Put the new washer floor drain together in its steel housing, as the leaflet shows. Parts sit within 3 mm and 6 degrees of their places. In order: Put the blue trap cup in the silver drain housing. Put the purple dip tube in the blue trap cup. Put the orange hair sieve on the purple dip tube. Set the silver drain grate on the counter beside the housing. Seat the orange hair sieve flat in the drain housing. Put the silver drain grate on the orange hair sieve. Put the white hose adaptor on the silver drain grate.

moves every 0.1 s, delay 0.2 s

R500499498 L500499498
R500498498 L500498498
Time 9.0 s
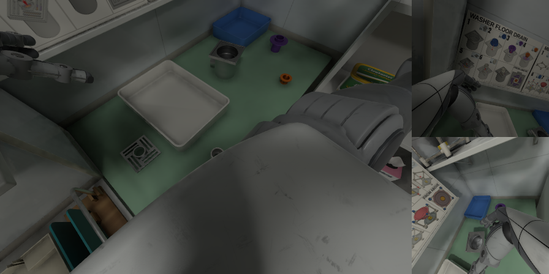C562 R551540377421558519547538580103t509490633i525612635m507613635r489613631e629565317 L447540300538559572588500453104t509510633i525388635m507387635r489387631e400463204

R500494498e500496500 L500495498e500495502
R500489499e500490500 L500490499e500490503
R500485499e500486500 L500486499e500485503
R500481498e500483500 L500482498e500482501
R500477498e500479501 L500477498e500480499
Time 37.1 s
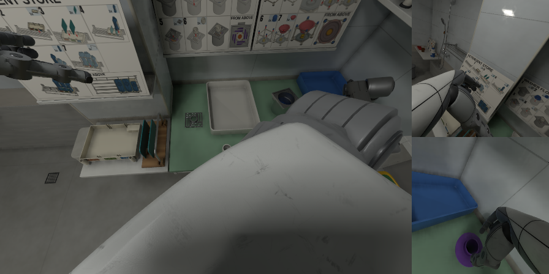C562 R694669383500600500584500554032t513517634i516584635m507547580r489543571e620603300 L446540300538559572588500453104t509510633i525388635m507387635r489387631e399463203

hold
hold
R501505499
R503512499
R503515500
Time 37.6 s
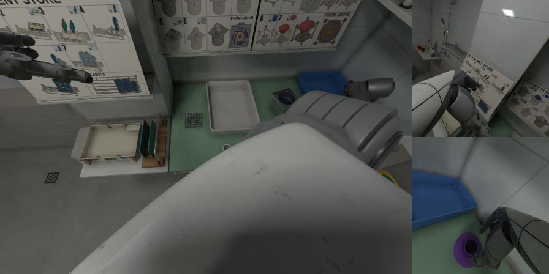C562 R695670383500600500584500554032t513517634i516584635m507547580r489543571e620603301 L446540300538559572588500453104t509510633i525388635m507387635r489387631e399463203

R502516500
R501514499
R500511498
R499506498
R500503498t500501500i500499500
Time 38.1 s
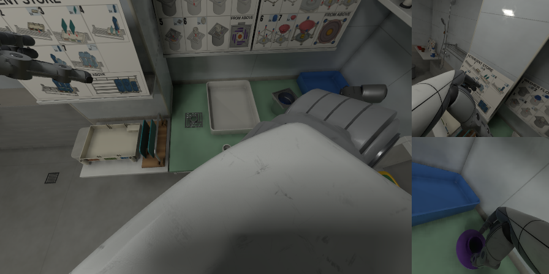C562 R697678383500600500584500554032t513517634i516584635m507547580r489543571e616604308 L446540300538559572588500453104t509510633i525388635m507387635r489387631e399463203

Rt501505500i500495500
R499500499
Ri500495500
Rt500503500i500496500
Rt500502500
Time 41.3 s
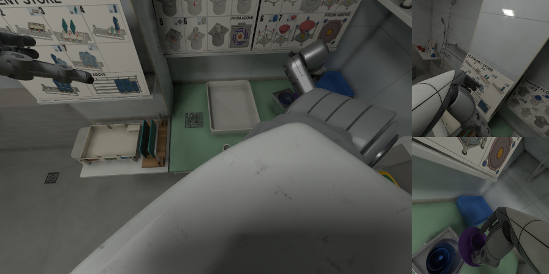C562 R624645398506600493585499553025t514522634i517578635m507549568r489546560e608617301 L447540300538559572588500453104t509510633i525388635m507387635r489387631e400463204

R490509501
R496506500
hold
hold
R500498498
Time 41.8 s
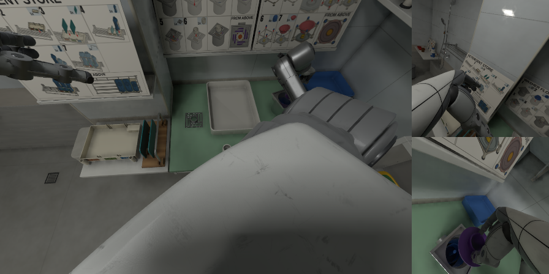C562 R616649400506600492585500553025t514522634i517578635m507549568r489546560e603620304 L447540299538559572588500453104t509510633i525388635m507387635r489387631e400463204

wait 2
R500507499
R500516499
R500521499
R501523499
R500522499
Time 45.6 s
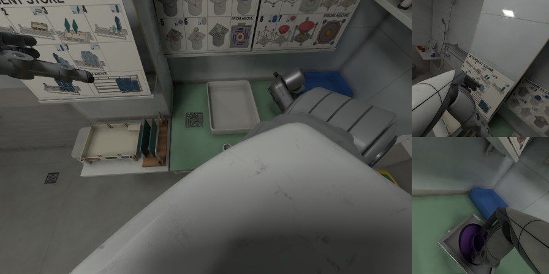C562 R617672401500600501585499553025t514521634i516578635m507549568r489546560e599627299 L447540300538558572588500453104t509510633i525388635m507387635r489387631e401463206

R500500500t501514498
R501498499498500498500t501514498
R500496500495500497500t501514498
R499496501491500496500t501514498
R499497501489500495500t501514498
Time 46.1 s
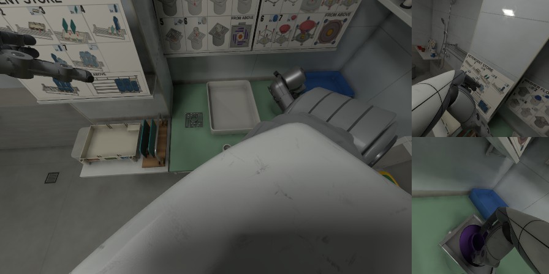C562 R616671400501600500585499553025t514521634i517578635m507549568r489546560e599627297 L447540300538559572588500453104t509510633i525388635m507387635r489387631e400463204

R499498502489500495500t501513498
R498499502489500495500t502514497e498491523
R498499502490500495500
R499499501491500496500
hold
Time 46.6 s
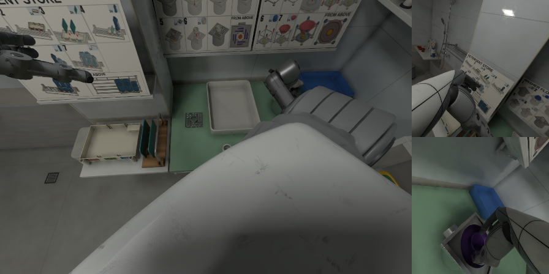C562 R616671401509598481585502553025t514522634i517578635m507549568r489546560e598623308 L447540299538559572588500453104t509510633i525388635m507387635r489387631e400463203

R500498499498500499500
hold
hold
R500499499
hold
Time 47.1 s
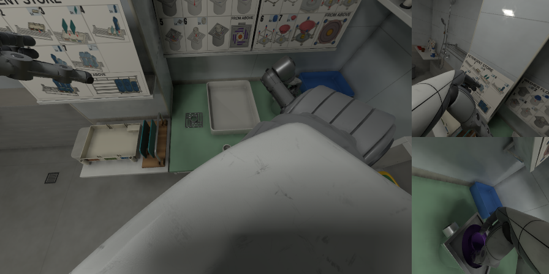C562 R616671401513595473585504553025t514522634i517578635m507549568r489546560e597622312 L447540299538559572588500453104t509510633i525388635m507387635r489387631e400463203

hold
R500501498
R501503498
R501505498
R501508497
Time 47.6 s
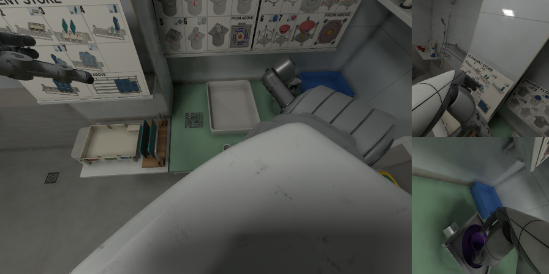C562 R616671401513595473585504553025t514522634i517578635m507549568r489546560e596622312 L447540299538559572588500453104t509510633i525388635m507387635r489387631e400463203

R501511497
R501513497
R502515496t501514498
R502516495t501514498
Rt501514498
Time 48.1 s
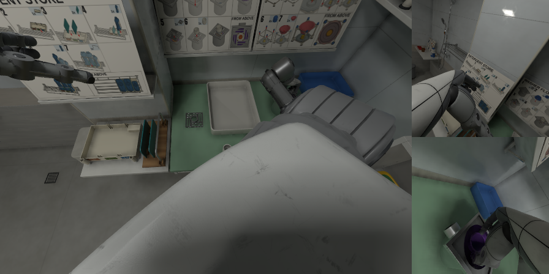C562 R616672402513595473585503553025t514521634i517577635m507549568r489546560e596622314 L447540300538559572588500453104t509510633i525388635m507387635r489387631e401463205

Rt501514498
Rt501514498
Rt501514498
Rt501514498
Rt501514498
Rt501514498
R503511495t501514498
R502506496t501514498
R501501497t501514498
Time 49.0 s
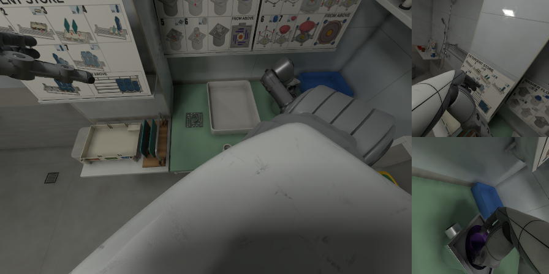C562 R616672403513596473585504553026t514521634i517577635m507549568r489546560e596622315 L447540300538558572588500453104t509510633i525388635m507387635r489387631e401463205

R500497497501501500500t501514498
R501495497504501501500t501514498
R501494496508500503500t501514498
R501494495511500505500t501514498
R501496494513500506500t501514498
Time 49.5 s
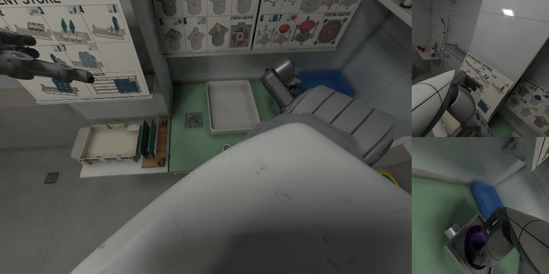C562 R615671401512596475585503552026t514521634i517577635m507549568r489546560e596622312 L447540299538559571588500453104t509510633i525388635m507387635r489387631e400463203

R502498494514500507500t501514498
R502499494514500507500t501514498e505506474
R502499495512500506500t501514498e504505477
R502499496510500504500t501514498e501504482
R501499497506501503500t501514498e500503490
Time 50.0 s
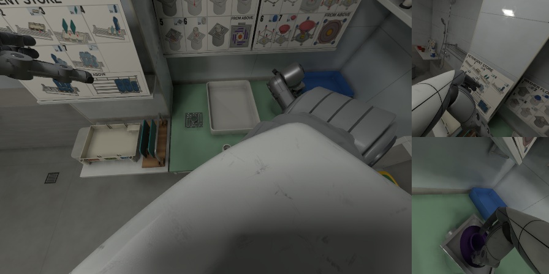C562 R616670401500600498585501553025t514521634i517577635m507549568r489546560e599626299 L447540300538559572588500453104t509510633i525388635m507387635r489387631e400463204

Rt501514498
Rt501514498
Rt501514498
Rt501514498
Rt501514497
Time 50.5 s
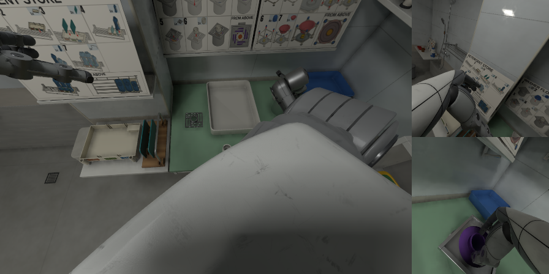C562 R616670400496600507585500552025t514521634i517577635m507549568r489546560e599627294 L447540300538559572588500453104t509510633i525388635m507387635r489387631e400463204

hold
hold
R500499499499500499500
R500498499497500497500
R499498499495500497500
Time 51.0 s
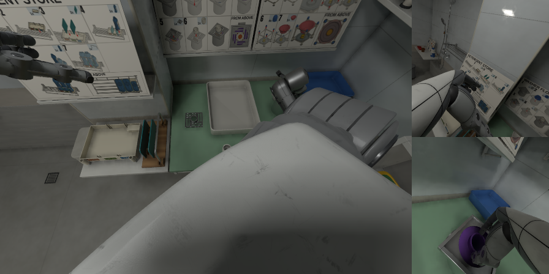C562 R616670400496600507585500552025t514521634i517577635m507549568r489546560e599627294 L447540300538559572588500453104t509510633i525388635m507387635r489387631e400463204

R498499500494500497500
R499499500495500497500
hold
R500500499
R500501499
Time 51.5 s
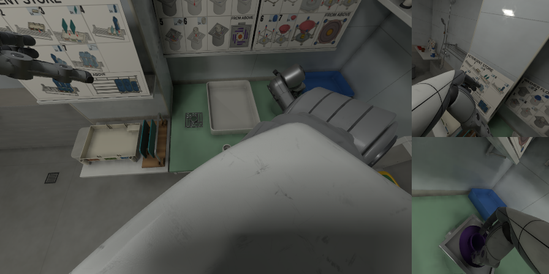C562 R616670400501600498585500552025t514521634i517577635m507549568r489546560e599626298 L447540300538559572588500453104t509510633i525388635m507387635r489387631e400463203

R500502498
R499503498
R499504499
R500505499
R500505499
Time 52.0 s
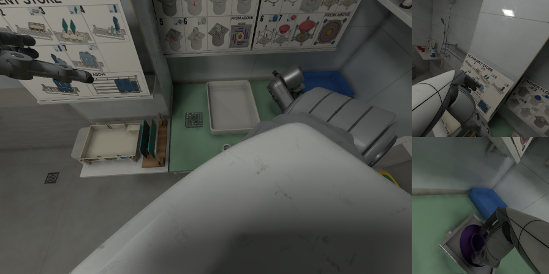C562 R616672400502600498585500552025t514521634i517577635m507549568r489546560e598626299 L447540300538559572588500453104t509510633i525388635m507387635r489387631e400463204

R500505499
R500503499
R500503498
R500502498
R500502499
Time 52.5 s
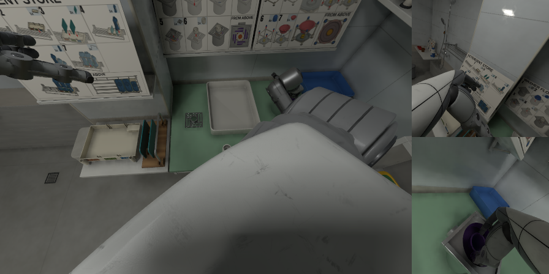C562 R616675400501600498585500552025t514521634i517577635m507549568r489546560e597627299 L447540299538559572588500453104t509510633i525388635m507387635r489387631e400463203

R500501499
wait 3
Rt501510498i501491498
Rt500503500i500497500
R500499499t500499500i500501500
R500498499
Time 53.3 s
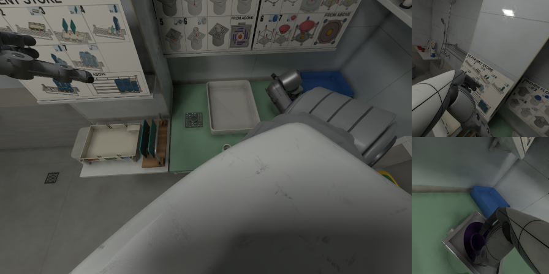C562 R616675401501600498585500552025t514521634i517577635m507549568r489546560e597627299 L447540300538559572588500453104t509510633i525388635m507387635r489387631e400463204

R500493499t500499500i500501500
R500486498t500498500i500502500
R500477498t500498500i500503500
R500472498t501503500i500498500m500498512r500497511
R499475496t501509499i500493499m500498511r500497510
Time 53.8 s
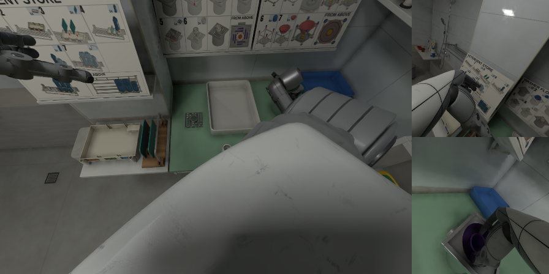C562 R616673400501600498585500552028t513519634i517579635m507549568r489546560e598627298 L447540300538559572588500453104t509510633i525388635m507387635r489387631e400463203

R499481492t501514498i501487498m500499505r500499505e507496496
R502488481502503500500t500501500i499500500m500501504r500500503e506500485
R506494469504508500500t500500501i499500501e502506474
R513500458507514500500t500500501i499500501e496511463
R519504452509520500500e490514458
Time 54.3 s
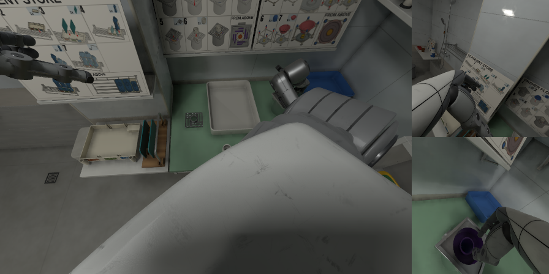C562 R616662396502600499586499551014t515529633i517571634m507547577r489544568e601625295 L447540299538559572588500453104t509510633i525388635m507387635r489387631e400463203

R522508451511524500500t501505500i500495500e484515459
R522510453512526500500t500501500i500499500e480515463
R522511456512527500500t501506499i501494499m500500499r500500499e477514467
R522512458512527500500t500501500i500498500m499500500r500500501e475513472
R523513457512527499500i500499500e475511475
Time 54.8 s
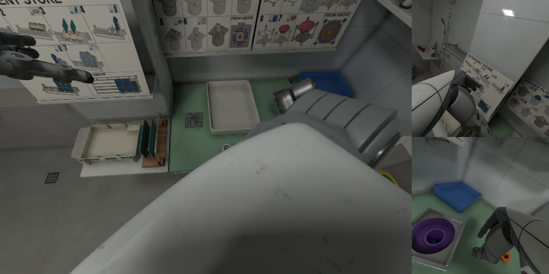C562 R626664374504599517599493515013t515530634i516570635m507547580r489543571e595632274 L447540300538559572588500453104t509510633i525388635m507387635r489387631e400463204

R524513456512527499500t500504499i500496499m500500499r500500499e476510477
R526515455511526500500t500500501i500501500m500499500r500501500e478508478
R526516455510523500500t500501500i500499500m500499500e481505480
R524515461508517499500t500504499i501496499m500500499r500500499e486502481
R521513468505511499500t500499500i499501500m500501500r500499500e492499484
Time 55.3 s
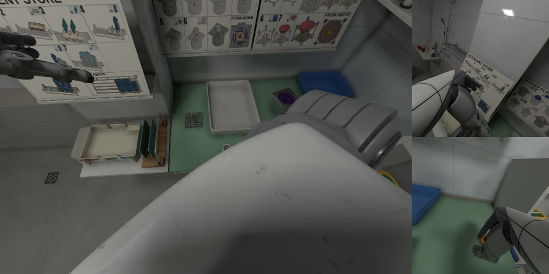C562 R639671352516593534594496466006t516534634i517566635m507547579r489543571e583638260 L447540300538559572588500453104t509510633i525388635m507387635r489387631e400463204

R515510478502506499500t500499500e497498489
R510508486i499504501m500500501r500500501
R505504493
hold
hold
